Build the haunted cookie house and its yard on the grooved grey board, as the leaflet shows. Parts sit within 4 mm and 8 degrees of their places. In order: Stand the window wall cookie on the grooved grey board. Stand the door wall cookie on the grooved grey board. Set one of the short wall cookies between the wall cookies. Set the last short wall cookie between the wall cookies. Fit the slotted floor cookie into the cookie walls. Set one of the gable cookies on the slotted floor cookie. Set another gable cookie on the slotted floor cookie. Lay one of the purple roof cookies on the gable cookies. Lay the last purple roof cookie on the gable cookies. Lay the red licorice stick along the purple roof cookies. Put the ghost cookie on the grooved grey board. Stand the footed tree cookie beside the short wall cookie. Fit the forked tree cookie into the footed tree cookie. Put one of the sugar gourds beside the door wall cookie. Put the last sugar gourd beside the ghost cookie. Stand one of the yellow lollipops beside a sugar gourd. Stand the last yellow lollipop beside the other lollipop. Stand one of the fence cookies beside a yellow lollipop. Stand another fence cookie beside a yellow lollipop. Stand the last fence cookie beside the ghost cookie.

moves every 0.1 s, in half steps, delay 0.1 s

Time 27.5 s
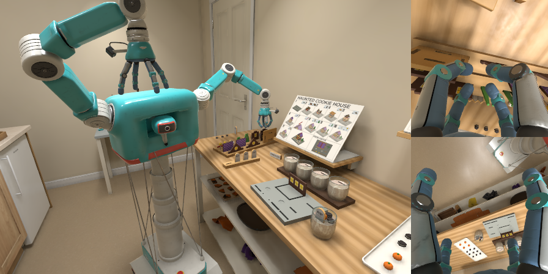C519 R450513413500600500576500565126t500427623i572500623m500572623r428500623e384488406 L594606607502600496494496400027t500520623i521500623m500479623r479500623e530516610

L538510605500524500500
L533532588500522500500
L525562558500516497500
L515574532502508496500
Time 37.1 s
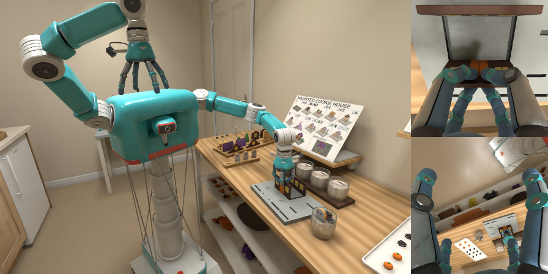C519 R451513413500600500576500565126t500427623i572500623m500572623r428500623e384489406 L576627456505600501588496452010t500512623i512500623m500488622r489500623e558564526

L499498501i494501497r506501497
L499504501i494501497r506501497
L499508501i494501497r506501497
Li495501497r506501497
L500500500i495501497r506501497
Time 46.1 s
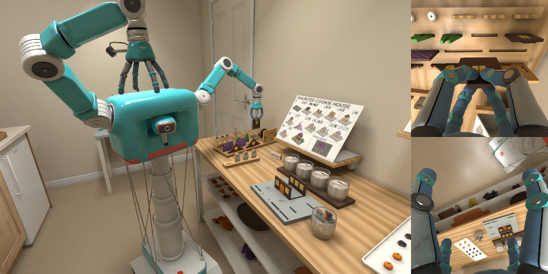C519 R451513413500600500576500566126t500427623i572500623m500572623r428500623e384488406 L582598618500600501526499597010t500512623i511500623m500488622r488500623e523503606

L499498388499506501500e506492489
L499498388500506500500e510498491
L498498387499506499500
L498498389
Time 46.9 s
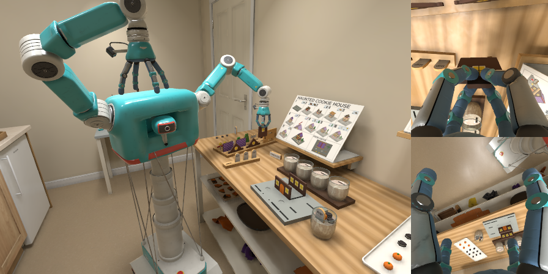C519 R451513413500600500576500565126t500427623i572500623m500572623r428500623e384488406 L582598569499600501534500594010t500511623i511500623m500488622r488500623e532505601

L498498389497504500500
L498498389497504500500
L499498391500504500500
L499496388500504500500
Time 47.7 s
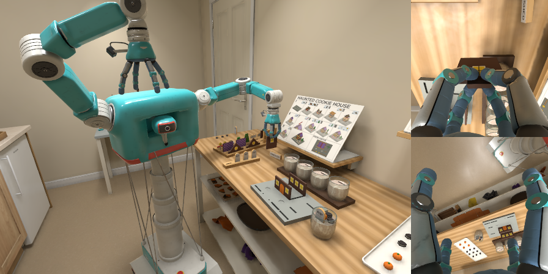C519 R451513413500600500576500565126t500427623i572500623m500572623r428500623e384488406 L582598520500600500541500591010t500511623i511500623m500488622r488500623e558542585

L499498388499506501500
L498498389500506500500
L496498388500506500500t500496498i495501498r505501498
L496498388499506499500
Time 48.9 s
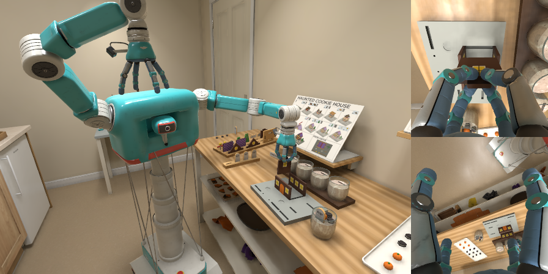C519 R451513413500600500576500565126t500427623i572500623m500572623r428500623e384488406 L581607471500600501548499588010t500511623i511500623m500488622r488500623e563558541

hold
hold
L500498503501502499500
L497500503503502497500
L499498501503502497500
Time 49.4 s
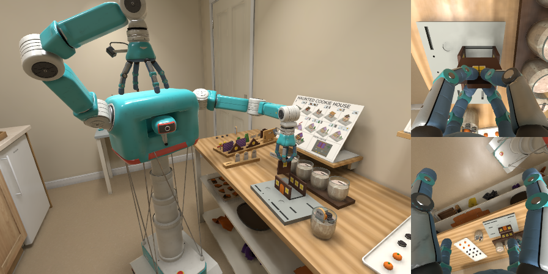C519 R451513413500600500576500566126t500427623i572500623m500572623r428500623e384488406 L581607471501600502549498587010t500511623i511500623m500488622r488500623e563558541

hold
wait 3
L499498501
L496498501
hold
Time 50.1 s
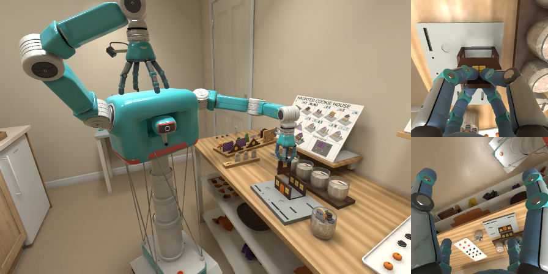C519 R451513413500600500576500566126t500427623i572500623m500572623r428500623e384488406 L581607471501600502549497587010t500511623i511500623m500488622r488500623e563558540

L499498501
Li494501498m500504499r505501498
Li494501498r505501498
Li495501497r505501497
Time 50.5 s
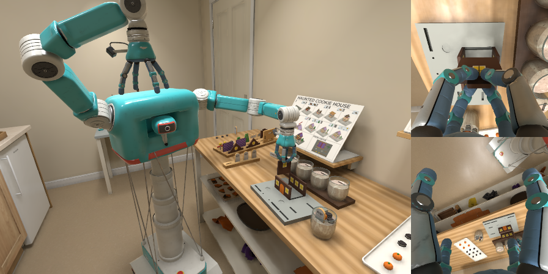C519 R451513413500600500576500566126t500427623i572500623m500572623r428500623e384488406 L581607471501600503549497587011t500511623i511500623m500487623r487500623e563558540

L499500501
L499504501
L500506503
L500504503
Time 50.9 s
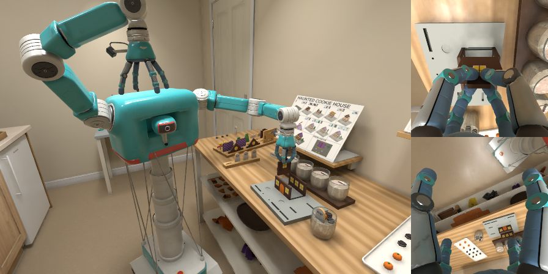C519 R451513413500600500576500566126t500427623i572500623m500572623r428500623e384488406 L581609472501600502549497587010t500511622i511500623m500487623r488500622e563559540

hold
L499498501
hold
Lt500496498i495501498m500505498r505501499
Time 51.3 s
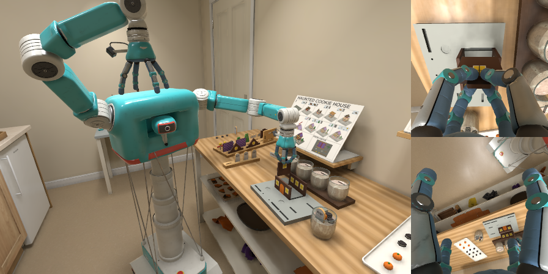C519 R451513413500600500576500565126t500427623i572500623m500572623r428500623e384488406 L581609472501600502549497587010t500511622i511500623m500487623r488500622e563559541

L499500501
L499514501
L497532500
L497542500
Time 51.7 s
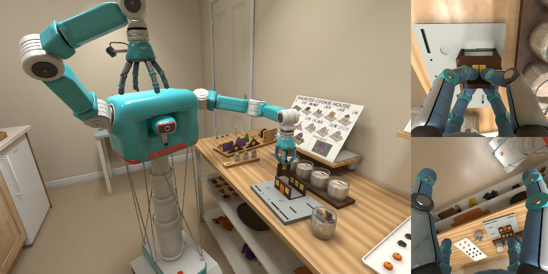C519 R451513413500600500576500565126t500427623i572500623m500572623r428500623e384488406 L581613472501600503549497587010t500511622i511500623m500487623r488500623e563561540

L499544499
L499542501
L497538500
L499526501i495501498m499505497r505501497
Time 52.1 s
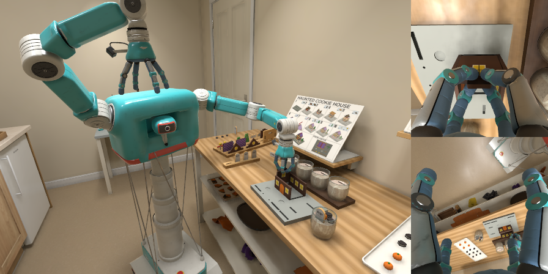C519 R451513413500600500576500565126t500427623i572500623m500572623r428500623e384488406 L581622471501600502549497587010t500511622i511500623m500487623r488500623e561565540

L499512501
L499504501
hold
hold
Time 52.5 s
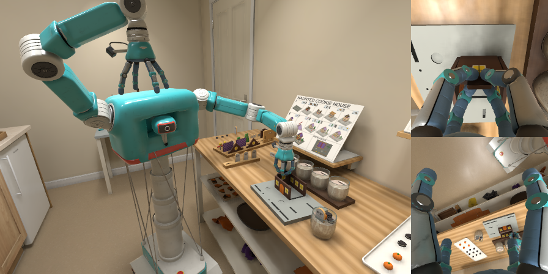C519 R451513413500600500576500566126t500427623i572500623m500572623r428500623e384488406 L581624471501600502549497587010t500511622i511500623m500488622r488500623e561566540

L499494501
L497488503
L499488501
R499496501
hold
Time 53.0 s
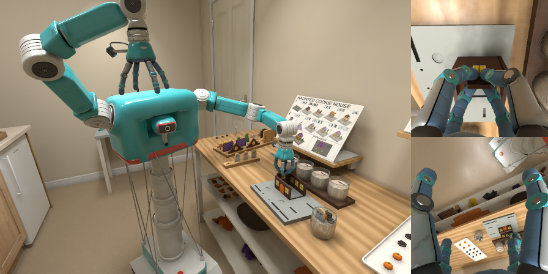C519 R451513413500600500576500565126t500427623i572500623m500572623r428500623e384488406 L581623471501600502549497587010t500511622i511500623m500487622r488500623e561565540

hold
L500496503497500500500
L500496506494500500500
L500496506494500500500
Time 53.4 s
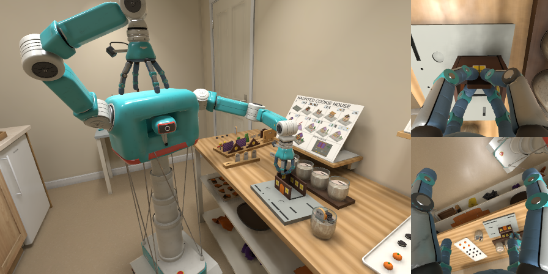C519 R451513413500600500576500566126t500427623i572500623m500572623r428500623e384488406 L581623472501600501549499587010t500511622i511500623m500487622r488500623e562566541

L500496503494500500500
hold
hold
hold
L500498503496500498500
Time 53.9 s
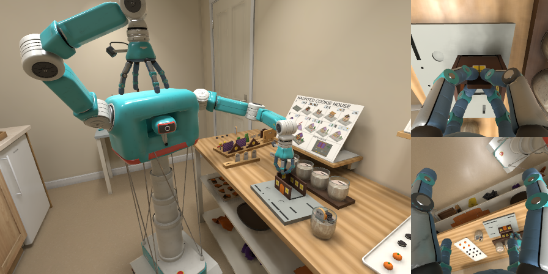C519 R451513413500600500576500566126t500427623i572500623m500572623r428500623e384488406 L581622472501600498549501587010t500511622i511500623m500487622r488500623e562566543

L500498503493500498500
L500498503
hold
hold
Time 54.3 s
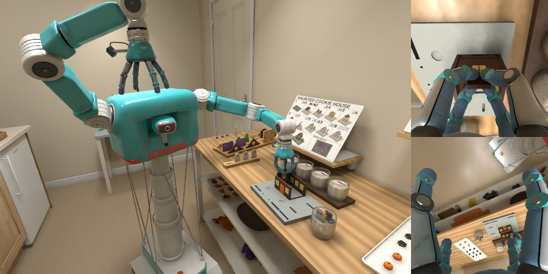C519 R451513413500600500576500566126t500427623i572500623m500572623r428500623e384488406 L581623472502600495549503587010t500511622i511500623m500487622r488500623e562566545

L497502503
L497506505
L498506504
L500504503
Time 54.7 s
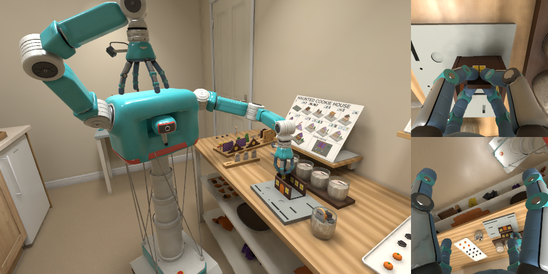C519 R451513413500600500576500565126t500427623i572500623m500572623r428500623e384488406 L581624472502600495549503587010t500511622i511500623m500487622r488500623e562567545

L499502501
hold
hold
L499502501
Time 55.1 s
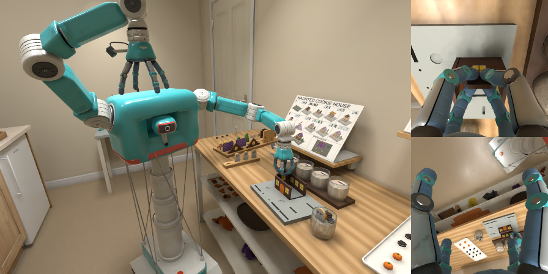C519 R451513413500600500576500565126t500427623i572500623m500572623r428500623e384488406 L581625472502600495549503587010t500511622i511500623m500487622r488500623e562567545

L499508501
L499506501
hold
hold
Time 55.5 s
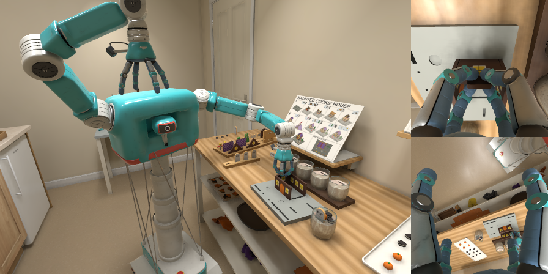C519 R451513413500600500576500565126t500427623i572500623m500572623r428500623e384488406 L581626472502600495549503587011t500512622i512500623m500487622r487500623e562568545

Lt500497499i496500498m499503499r504500499
Lt500499499i499500499m500501499r501500499
Lt500501500i501500500m500499500r499500500
Lt500502500i502500500m500498500r498500500
Lt500503500i503500500m500497500r497500500
Lt500504500i504500500m500496500r496500500
Lt500507500i508500500m500493500r494500500
Lm500496500
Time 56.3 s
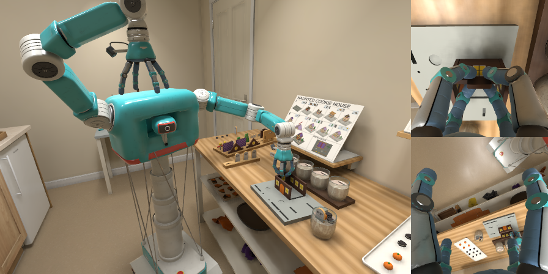C519 R451513413500600500576500566126t500427623i572500623m500572623r428500623e384488406 L581626472502600495549503587021t500517623i516500623m500482622r483500623e562568545

hold
Li502500500m500499500
Lm500499501
hold
L499494501
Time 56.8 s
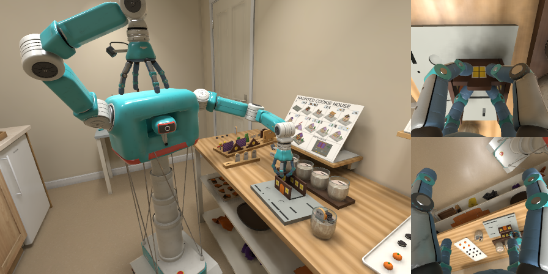C519 R451513413500600500576500566126t500427623i572500623m500572623r428500623e384488406 L581626472502600495549503587027t500520623i521500623m500479623r480500623e562567545

L499478501
L499458501
L498434504
L497420511
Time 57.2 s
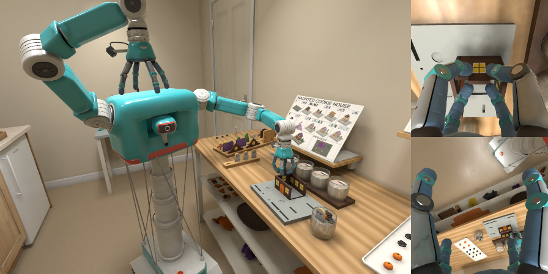C519 R451513413500600500576500565126t500427623i572500623m500572623r428500623e384488406 L581620473502600495549503587028t500520623i521500623m500479623r480500623e563564546

L492422542500498500500
L485440576
L480464598501496501500
L479486608501494501500
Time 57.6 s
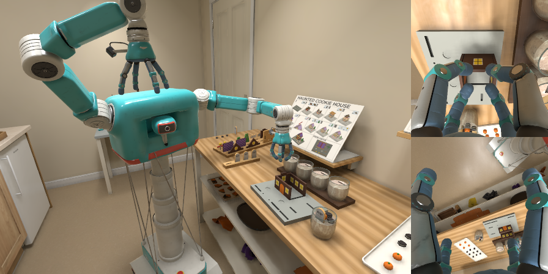C519 R451513413500600500576500565126t500427623i572500623m500572623r428500623e384488406 L579606483502600495548503588028t500520623i521500623m500479623r480500623e564557560

L481496611
L484498611501496501500
L487498614501494501500
L490498614
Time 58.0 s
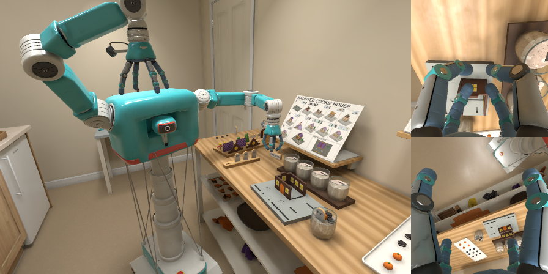C519 R451513413500600500576500566126t500427623i572500623m500572623r428500623e384488406 L575606507502600496544503590028t500520623i521500623m500479623r480500623e559547584

L493498611501496501500
L495498612503496500500
L498498612503496500500
L501498612501496501500
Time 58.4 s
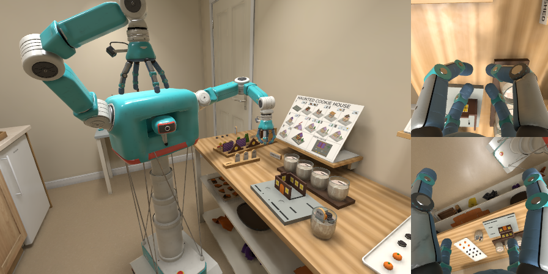C519 R451513413500600500576500566126t500427623i572500623m500572623r428500623e384488406 L574606532501600497541502591028t500520623i521500623m500479623r480500623e547525598

L505496614500494500500
L509496612500494500500e445418504
L512498613503496500500
L515498613503496500500
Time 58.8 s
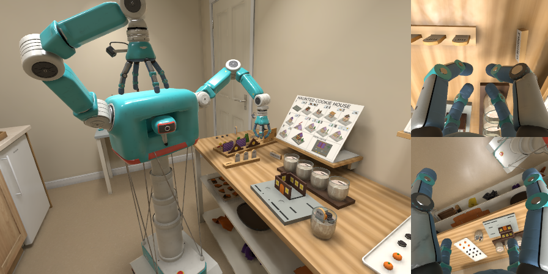C519 R451513413500600500576500566126t500427623i572500623m500572623r428500623e384488406 L575606556501600497537502593028t500520623i521500623m500479623r480500623e534506600

L518498613501494501500
L521498610
L524498610500496500500
L527498611503494500500
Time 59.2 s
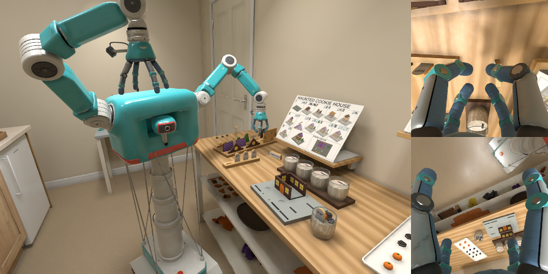C519 R451513413500600500576500565126t500427623i572500623m500572623r428500623e384488406 L579606580500600498534502594028t500520623i521500623m500479623r480500623e529502601

L529498611
L530498608503496500500
L534498609500496500500
L537498607500496500500
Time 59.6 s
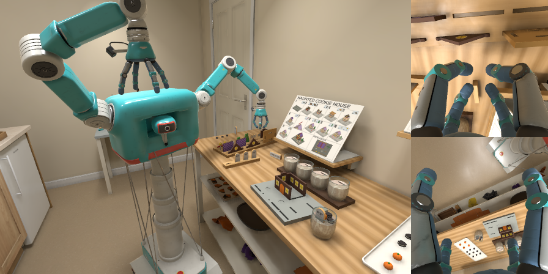C519 R451513413500600500576500565126t500427623i572500623m500572623r428500623e384488406 L585605604500600499530501595028t500520623i521500623m500479623r480500623e530506604

L540500604503496500500
L542500604503494500500
L544502603500494500500
L543510599500494500500
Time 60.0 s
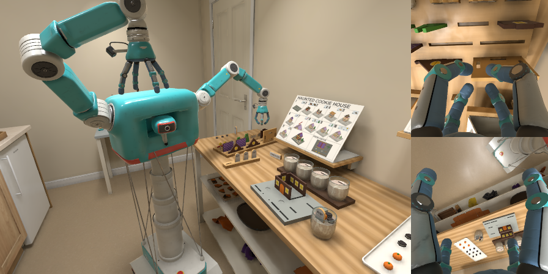C519 R451513413500600500576500566126t500427623i572500623m500572623r428500623e384488406 L594606626500600499526501596028t500520623i521500623m500479623r480500623e537517605

L537538580
L528562558
L515562532t500500501
L504546513501498499500
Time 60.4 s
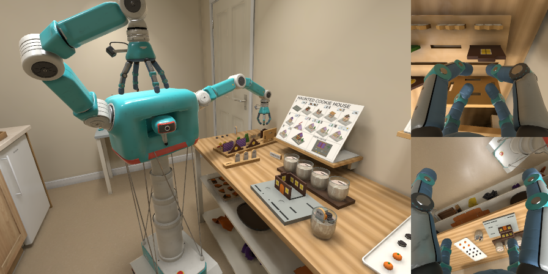C519 R451513413500600500576500565126t500427623i572500623m500572623r428500623e384488406 L601615641499600499525501597028t500520623i521500623m500479623r480500623e547537603

L498522504
hold
L501498501501500499500
hold
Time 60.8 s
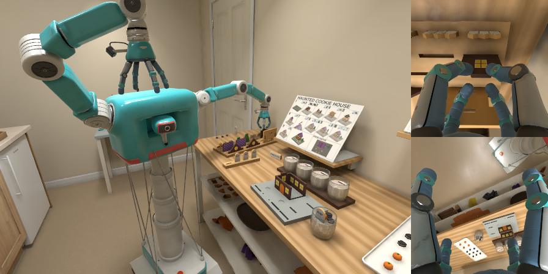C519 R451513413500600500576500565126t500427623i572500623m500572623r428500623e384488406 L601620642500600500524500597028t500520624i521500623m500479623r480500623e547539603

hold
hold
hold
L501508499
L504520499501500501500
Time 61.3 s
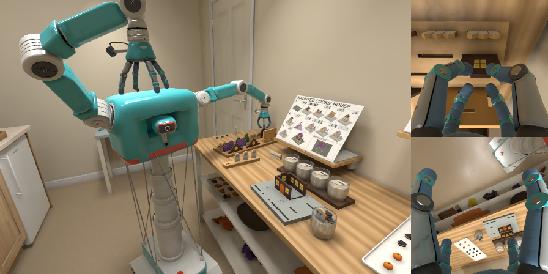C519 R451513413500600500576500566126t500427623i572500623m500572623r428500623e384488406 L601621642500600500524500597028t500520624i521500623m500479623r480500623e547539603

L503526500
L500522500
hold
L499500501
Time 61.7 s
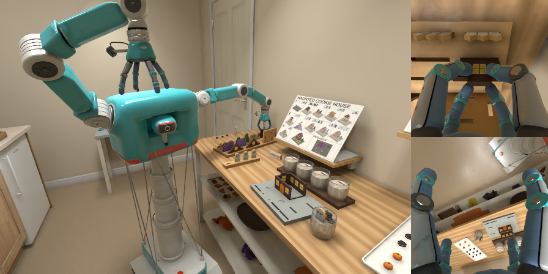C519 R451513413500600500576500566126t500427623i572500623m500572623r428500623e384488406 L602625642499600501524499597028t500520624i521500623m500479623r480500623e548544602

hold
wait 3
Lt500494500i496500500m500505500r505500500
hold
Lt500494500i495500500m500506500r505500500
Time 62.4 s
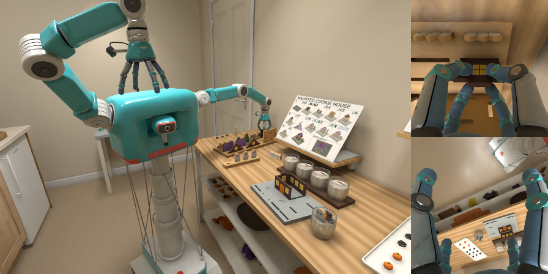C519 R451513413500600500576500565126t500427623i572500623m500572623r428500623e384488406 L602625642499600501524499597023t500517624i519500623m500481623r481500623e548544602

L500498500t500494500i495500500m500506500r505500500
Lt500494500i495500500m500506500r505500500
Lt500494500i495500500m500506500r505500500
Lt500499499i495500500m500501499r501500500
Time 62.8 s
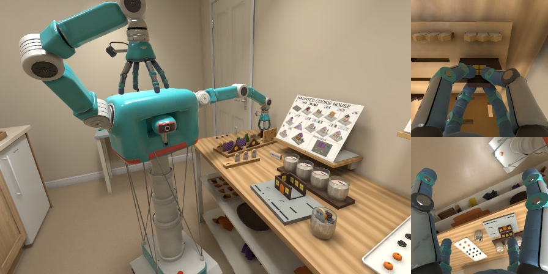C519 R451513413500600500576500565126t500427623i572500623m500572623r428500623e384488406 L602625642499600501524499597011t500511624i514500623m500487624r486500624e548544602

Li495500500
Lt500494497i497500498m500506497r505500497
Lt500491497i494500496m500511496r510500496
L499492501
L499482501
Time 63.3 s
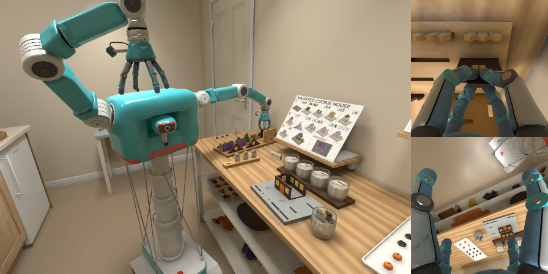C519 R451513413500600500576500565126t500427623i572500623m500572623r428500623e384488406 L602625642499600501524499597009t500510624i511500623m500488624r487500623e548544602

L500472500r508500496
L500468500
L500454500
L499434501
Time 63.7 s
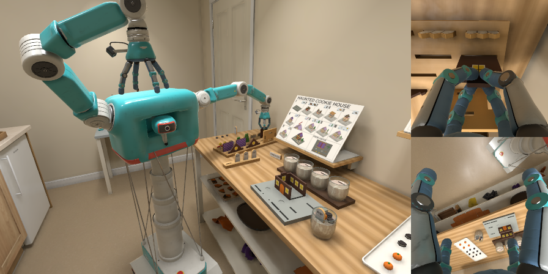C519 R451513413500600500576500565126t500427623i572500623m500572623r428500623e384488406 L602620642499600501524499597008t500510624i511500623m500488624r487500624e547538602

L500410500
L500390500
L499380496
L497380484500502500500
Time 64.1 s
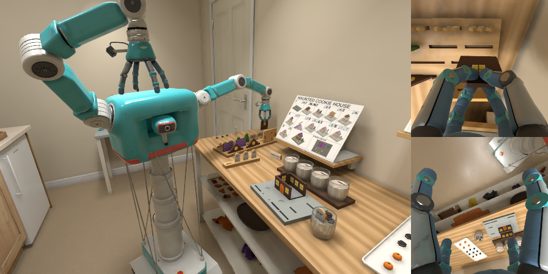C519 R451513413500600500576500565126t500427623i572500623m500572623r428500623e384488406 L602600642499600501524499597008t500510624i511500623m500488624r487500624e543526604

L494400457
L493434420500502500500e453436510
L492464392500504500500e454446509
L492484381500506500500
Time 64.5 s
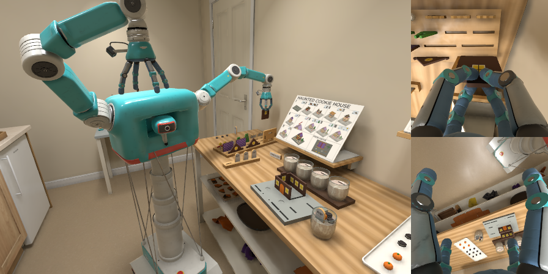C519 R451513413500600500576500565126t500427623i572500623m500572623r428500623e384488406 L601582629500600501526499597008t500510624i511500623m500488624r487500624e533512606

L491496379499506501500
L490500378497504500500
L491498379499504499500
L490498378499504501500
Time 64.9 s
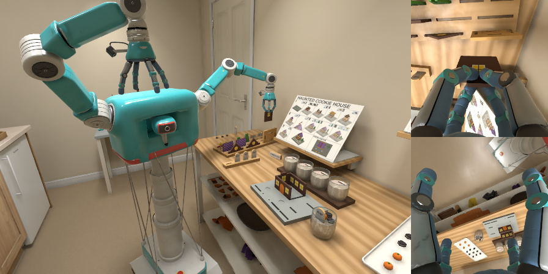C519 R451513413500600500576500566126t500427623i572500623m500572623r428500623e384488406 L599582603500600501529499596008t500510624i511500623m500488624r487500624e530506604

L491498379499504501500
L491498379499504501500
L491498379500504500500
L490498380499504499500
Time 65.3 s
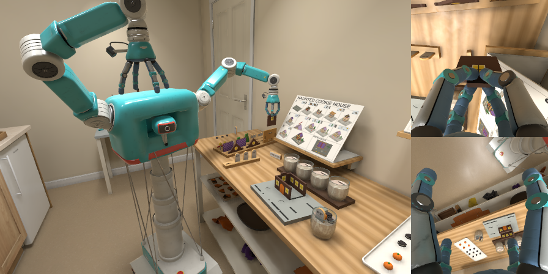C519 R451513413500600500576500566126t500427623i572500623m500572623r428500623e384488406 L597581576499600501533499595008t500510624i511500623m500488624r487500624e534508602

L490498380497504500500i495500498m499509495
L491498379499504501500m499509495
L491498379499504501500m499509495
L491498382497504500500m499509496e564580461
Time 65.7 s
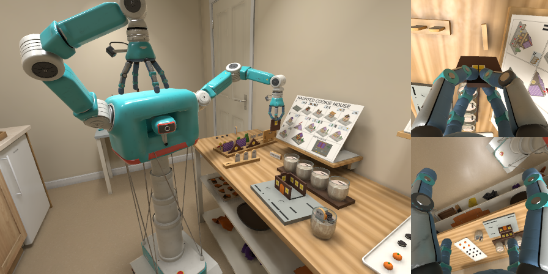C519 R451513413500600500576500565126t500427623i572500623m500572623r428500623e384488406 L596582550499600501536499593008t500510624i511500623m500488624r487500624e545521598

L491496382499504499500m499509496
L490496380500504500500m499509496
L490498380500504500500m499509496
L491498379500504500500m499509496
